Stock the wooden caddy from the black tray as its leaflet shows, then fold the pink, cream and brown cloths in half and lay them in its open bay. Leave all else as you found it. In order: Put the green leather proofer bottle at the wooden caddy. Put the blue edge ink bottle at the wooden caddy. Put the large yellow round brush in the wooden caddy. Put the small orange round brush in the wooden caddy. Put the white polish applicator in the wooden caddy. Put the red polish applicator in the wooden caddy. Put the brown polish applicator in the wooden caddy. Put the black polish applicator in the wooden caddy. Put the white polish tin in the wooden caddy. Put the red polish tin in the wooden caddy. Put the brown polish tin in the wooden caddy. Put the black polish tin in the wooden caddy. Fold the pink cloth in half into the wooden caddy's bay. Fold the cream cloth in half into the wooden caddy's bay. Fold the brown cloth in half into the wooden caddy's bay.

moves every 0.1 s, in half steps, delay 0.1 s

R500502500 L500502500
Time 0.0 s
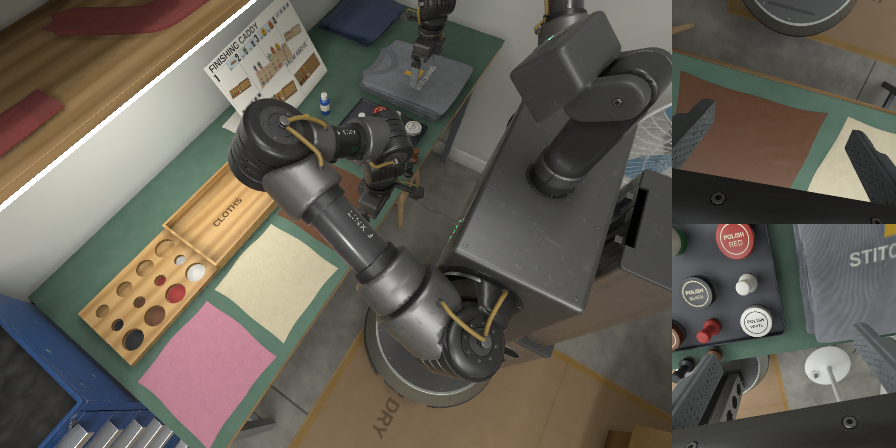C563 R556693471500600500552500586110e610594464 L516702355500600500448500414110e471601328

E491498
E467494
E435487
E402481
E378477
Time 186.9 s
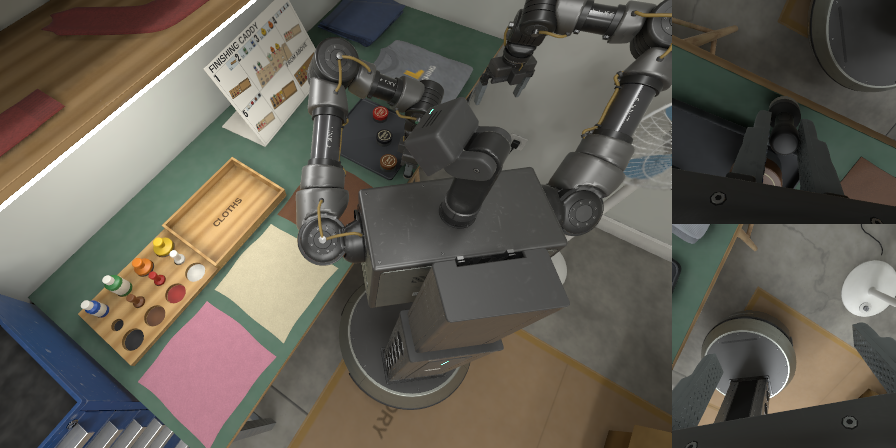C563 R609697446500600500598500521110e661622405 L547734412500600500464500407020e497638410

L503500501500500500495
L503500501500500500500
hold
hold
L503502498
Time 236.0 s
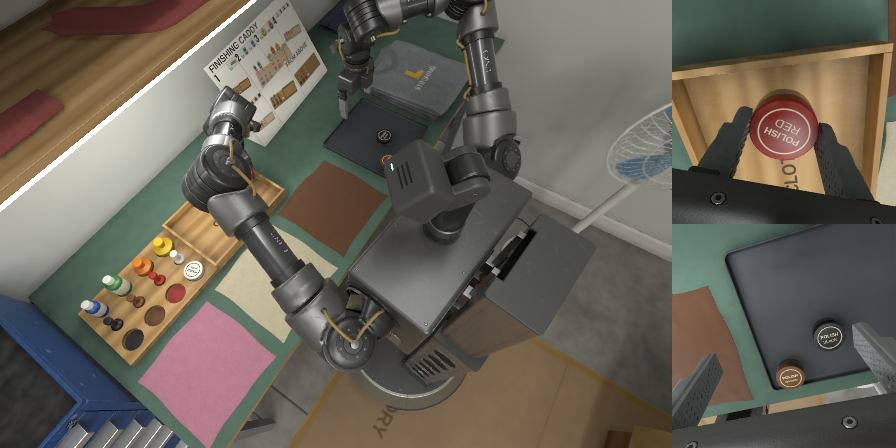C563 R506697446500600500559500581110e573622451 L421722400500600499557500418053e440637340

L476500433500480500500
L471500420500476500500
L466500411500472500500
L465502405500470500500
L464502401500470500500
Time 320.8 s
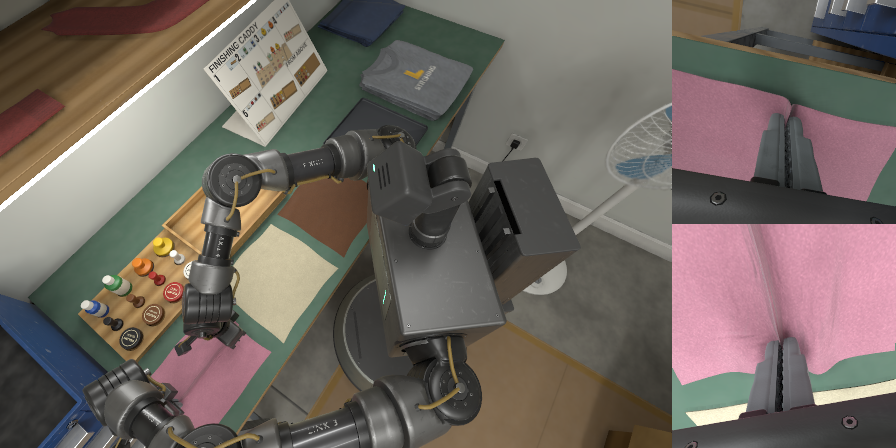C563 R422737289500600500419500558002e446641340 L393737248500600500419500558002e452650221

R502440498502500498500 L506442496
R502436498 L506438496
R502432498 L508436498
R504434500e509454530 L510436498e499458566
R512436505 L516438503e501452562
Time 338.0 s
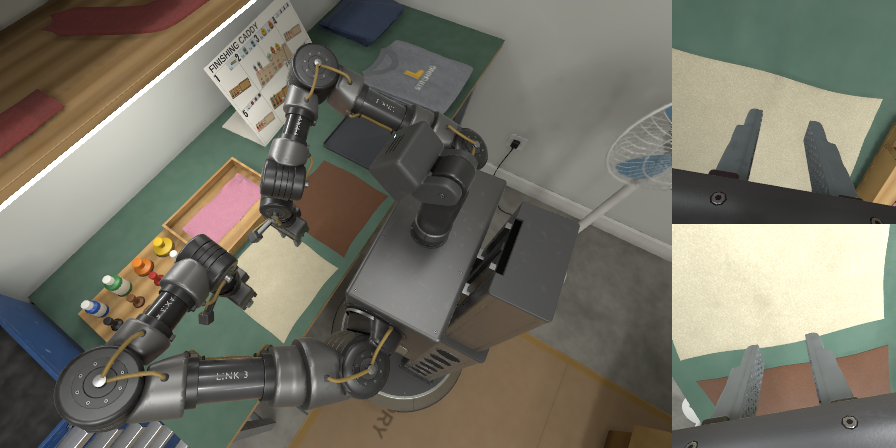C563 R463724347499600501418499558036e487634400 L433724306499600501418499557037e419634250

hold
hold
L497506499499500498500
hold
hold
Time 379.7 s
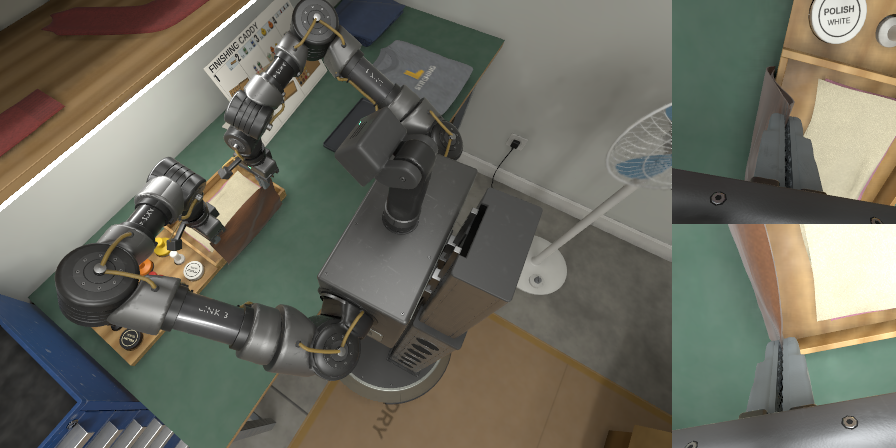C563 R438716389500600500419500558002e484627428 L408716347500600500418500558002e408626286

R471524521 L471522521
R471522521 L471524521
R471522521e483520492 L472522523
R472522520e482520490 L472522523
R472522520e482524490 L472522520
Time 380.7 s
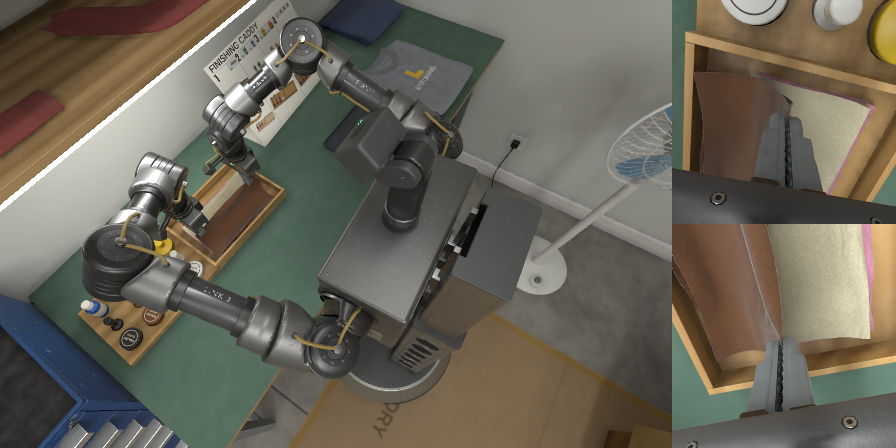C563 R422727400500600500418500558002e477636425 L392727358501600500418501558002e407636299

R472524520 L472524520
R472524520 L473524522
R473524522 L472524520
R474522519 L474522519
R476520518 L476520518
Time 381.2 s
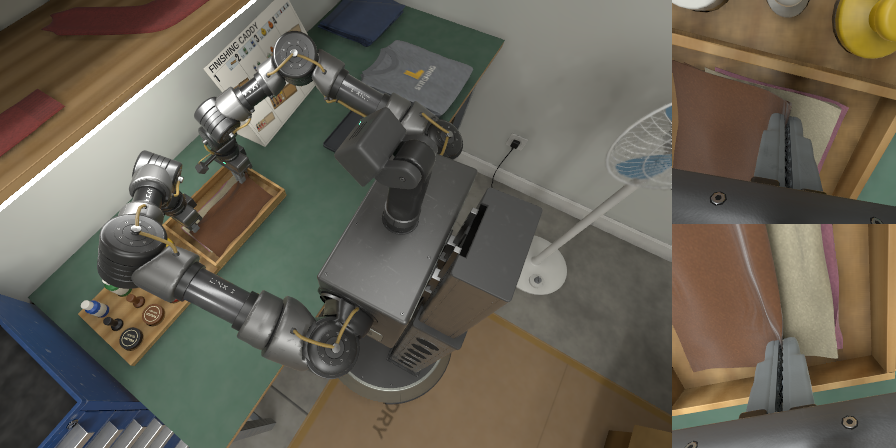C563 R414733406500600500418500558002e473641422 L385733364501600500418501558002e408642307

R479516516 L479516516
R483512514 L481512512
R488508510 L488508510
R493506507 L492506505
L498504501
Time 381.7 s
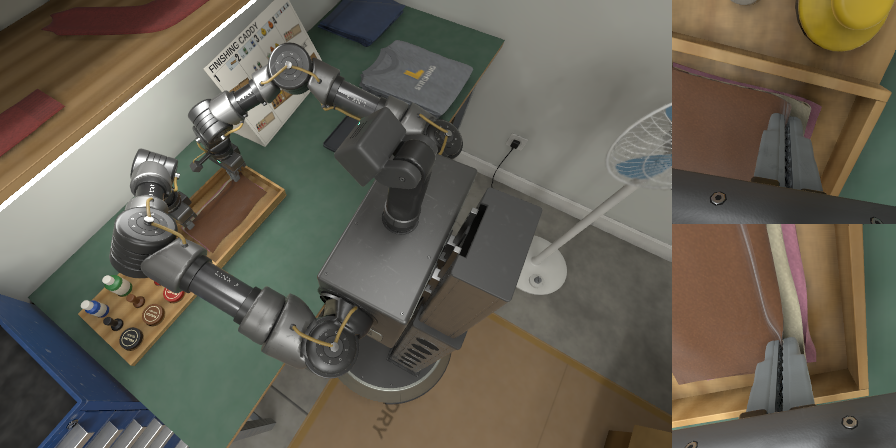C563 R409735409500600500418500558002e471645420 L380735367500600500418500558002e409645312

hold
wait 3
L504502495
R505502497 L503502493
hold
hold
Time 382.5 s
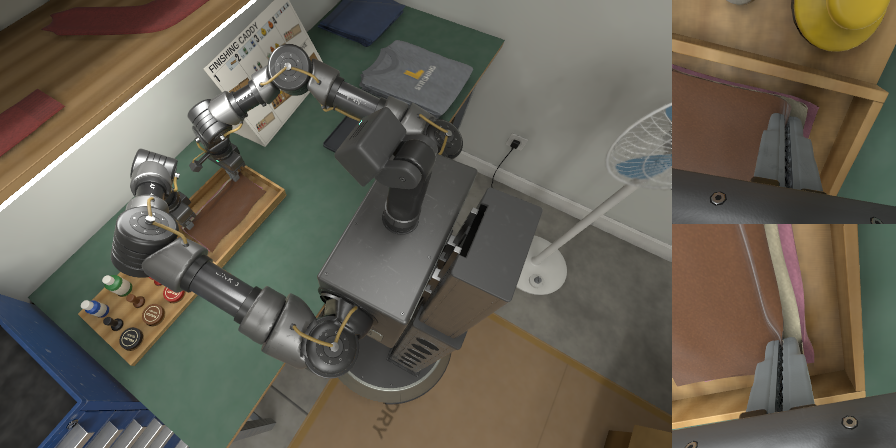C563 R409736409500600500418500558002e470645420 L379736367500600500418500558002e409645312

hold
R502500499500500500510 L501502497500500500510
R498500501498500501518 L499502498500500500518
R498502504 L498502501
R498502504500500500506 L497502502498500501519
R499502503 L498502501
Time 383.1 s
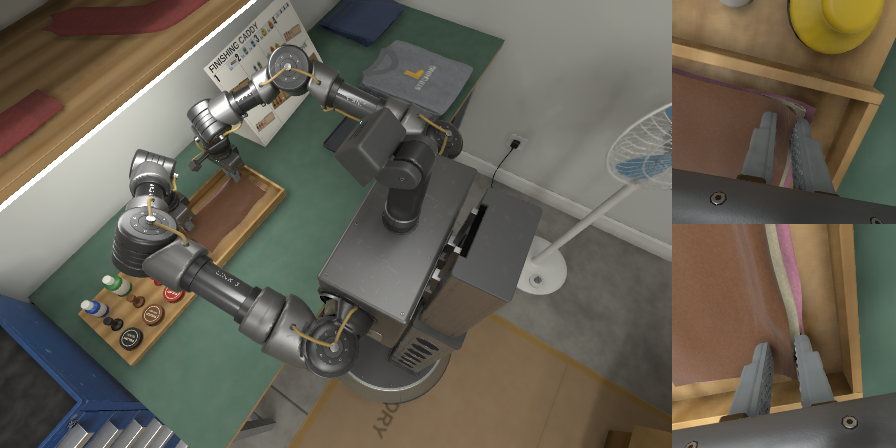C563 R408736410500600500418500558026e470646419 L378736368500600500418500558026e409646313

L500500500
R503498501 L501496497
R503492501 L502492499
R501486502 L502486499
R503480501 L502480499
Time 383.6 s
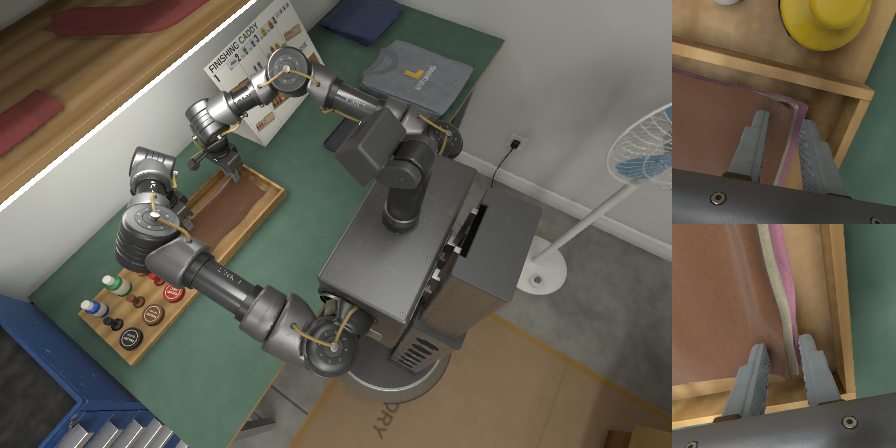C563 R407734410500600500418500558026e470645418 L378734368500600499419500558026e410645314

R504472500 L502472496
R506464498 L504464495
R508458497 L508460495
R511458495 L512460492
R515462493 L515464490
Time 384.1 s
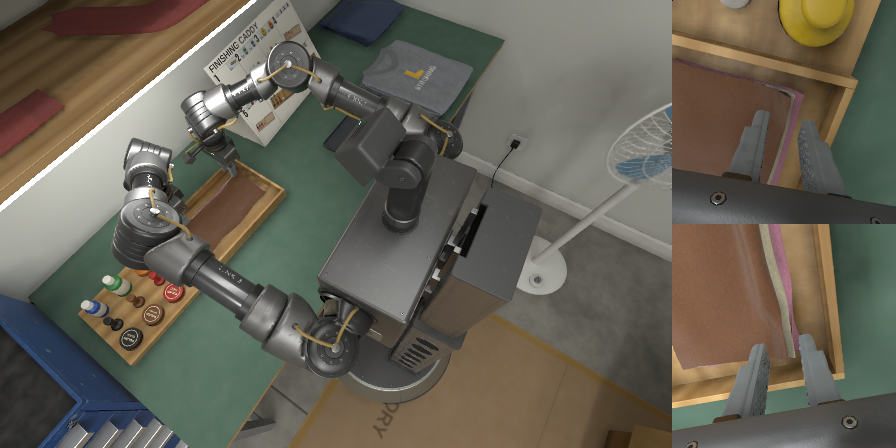C563 R407726410500600500418500558026e472639417 L378726368500600499419500558026e412640314

R515472490 L514470489
R512484492 L511482491
hold
R506502498 L505502497
hold
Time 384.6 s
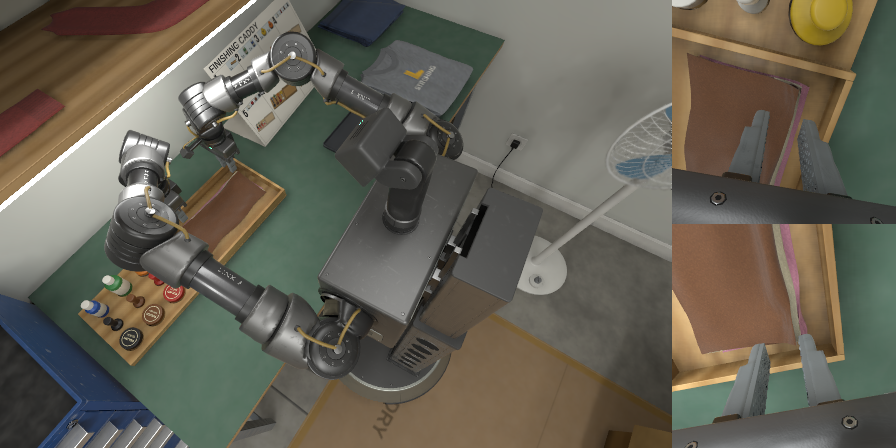C563 R409721409500600500418500558026e473636417 L379720367500600499419500558026e412636312

hold
R511498495500500500507 L511500491502500499508
R517496489499500498515 L516500488503500501515
R525496484e502496499 L524496482
R532494480500500500511 L532494480500500500513
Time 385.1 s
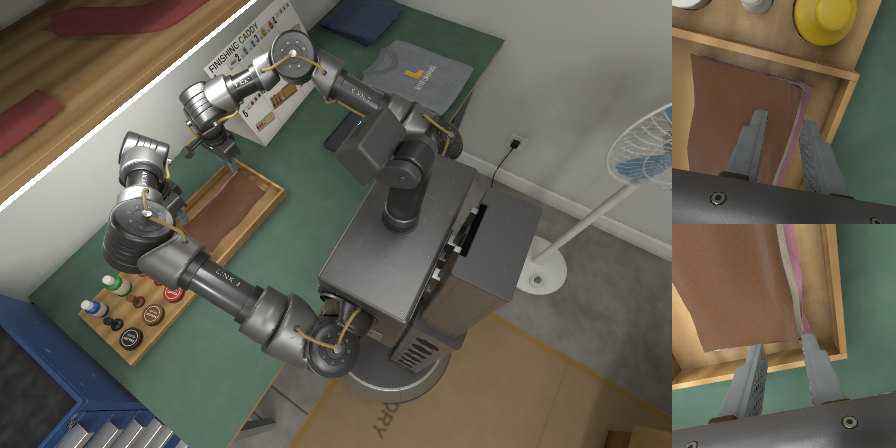C563 R411720408500600499418501558041e474635419 L381720366500600500419499558041e411635308

R540490474 L539490472
R549490469500500500507 L548490467500500500507
R553488464 L553488464e494486468
R555486463500500500508 L555488460499500498507e497484469
R556486462 L556486462
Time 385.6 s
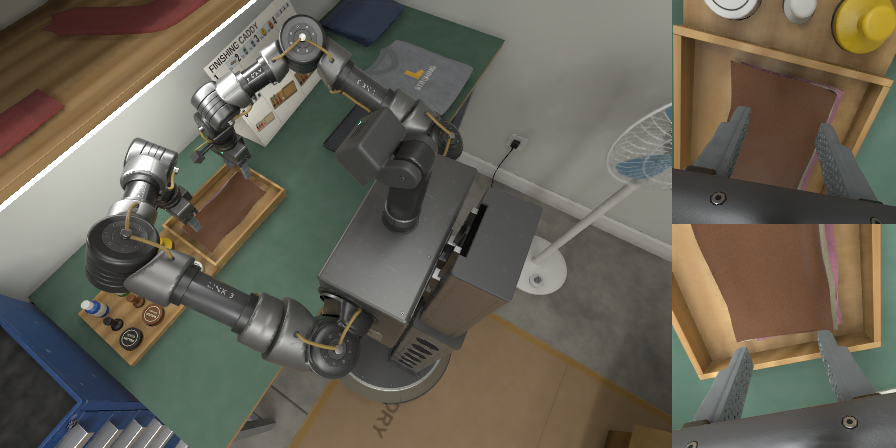C563 R421717401500600500418500558062e480630424 L391717359499600501419499558062e409630297

R556486462499500498507 L556486462499500498508
R556486462 L556486462
R558486461499500498508 L557488459500498500507
R556486462e510488505 L556486462
R556486462500500500507e510486501 L556486462499500498508
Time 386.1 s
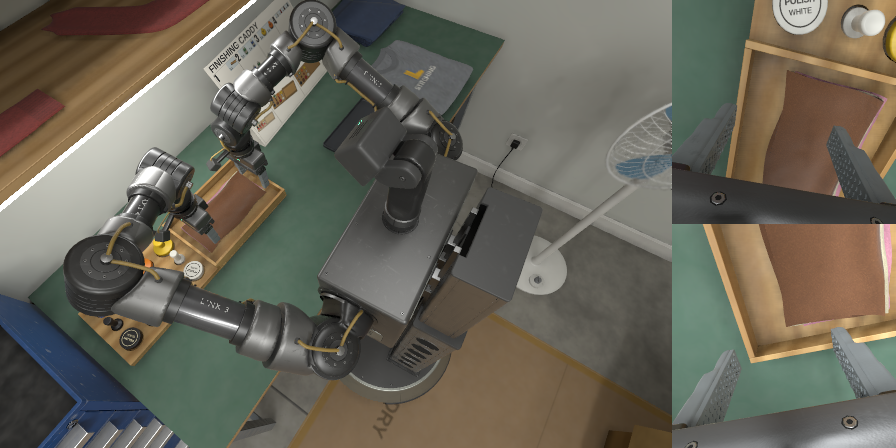C563 R434713392500600500418500558078e485626428 L404714350499600501418499558078e408626287

R556486462 L556486462
R556488462500500500508 L558488461499500498507
R556486462 L556486462e505488478
R556486462499500498507 L556486462500500500508e506486480
R558486461 L556486462e506488480
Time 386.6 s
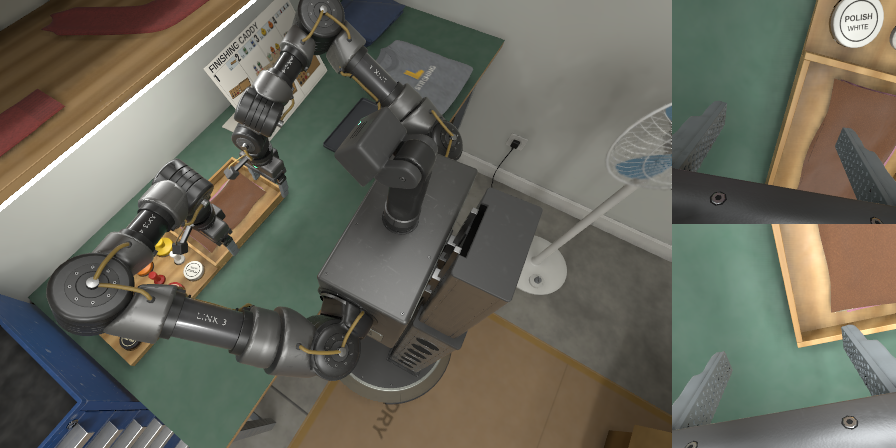C563 R447710383499600500418500558100e488621428 L418710340500600500418500557099e410622279

R557486459499500498507 L558486461500500500507
R555486460 L556486462499500498500
R553486461500500500503 L556486462
R553486464 L555488463
R550488466 L550488466
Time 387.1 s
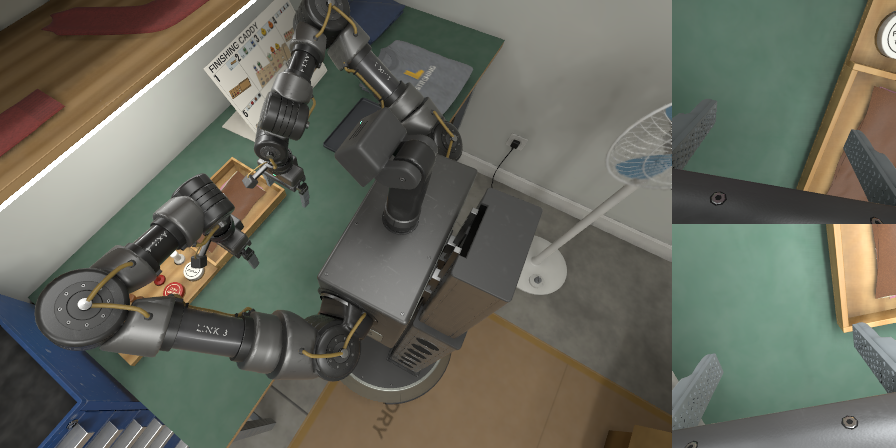C563 R461706373500600500418500558110e490618426 L431706331500600501418499558108e412618273

R544490469e504488491 L544490472
R537492476 L535492477
R529494482 L527496483
R520498487 L522498486
R511500491 L513498491
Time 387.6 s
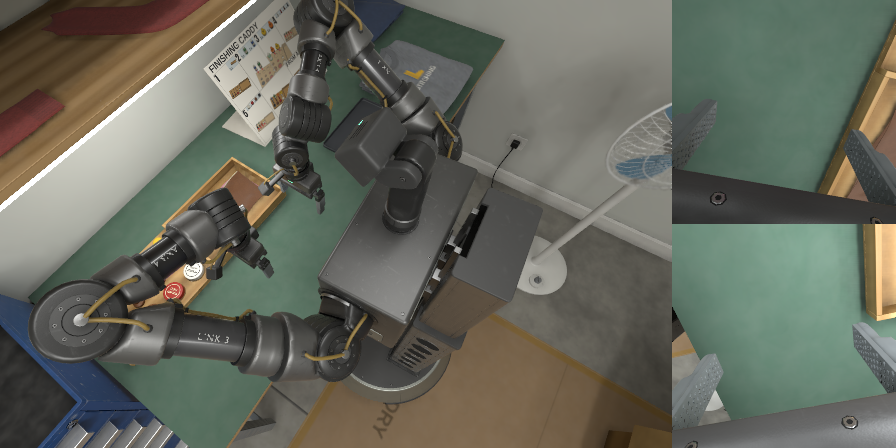C563 R470703367500600500418500558110e491614423 L440704325500600501418500558108e414616270

hold
R503500498
L503502501
hold
hold
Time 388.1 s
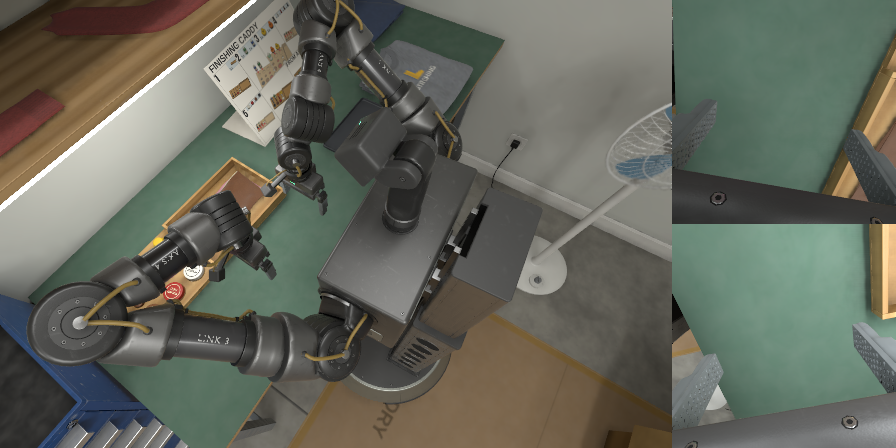C563 R470703367500600500418500558110e491614423 L440704325500600500418500558108e414615270

hold
hold
R501502497 L503500501
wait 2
L504502500
R503500498
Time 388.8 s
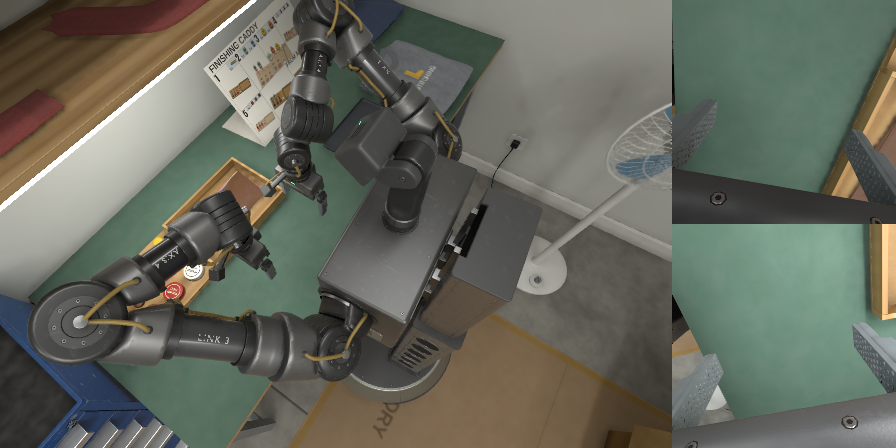C563 R470703367500600500418500558110e491614423 L440704325500600500418500558108e414615270

hold
hold
hold
hold
hold
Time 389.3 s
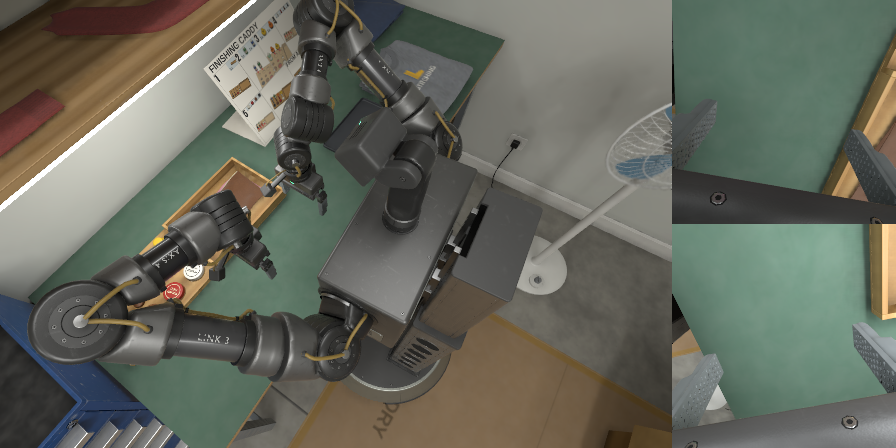C563 R470703367500600500418500558110e491614423 L441704325500600500418500558108e414615270

done
